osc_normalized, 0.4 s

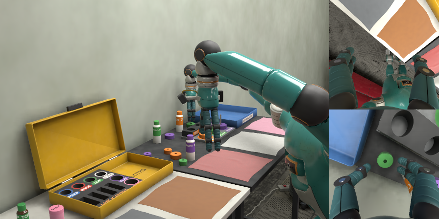R 407 -713 59, 0 0 -100, 14 99 0, 60, tips 0 -39 145, 12 38 147, -12 38 147. L 502 208 247, 0 0 -100, 0 -100 0, 126, tips 0 75 145, 12 -74 147, -12 -74 147. Base. Camera 708 1255 597, -8 -97 -24, -100 9 -3

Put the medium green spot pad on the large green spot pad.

[0.003, 0.007, -0.070, 0.000, 0.000, 0.000, 0.05, 0.000, 0.000, 0.000, 0.000, 0.000, 0.000, 0.000, 0.000, 0.000, 0.000, 0.000, 0.000, 0.000, 0.000, 0.000, -1.00, 0.000, 0.000, 0.000, 0.000, 0.000, 0.000, 0.000, 0.000, 0.000, 0.000, 0.000, 0.000]
